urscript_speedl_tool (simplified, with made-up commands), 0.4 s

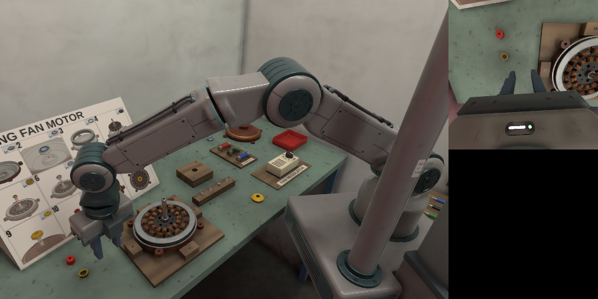R -230 513 433, -9 99 8, 62 0 78, 33. Camera 590, 3 51 86, 100 -5 0

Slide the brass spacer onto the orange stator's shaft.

speedl(in_tool([0.051, -0.094, 0.104, 0.02, 0.04, -0.13]), a=5)
rq_move(179)
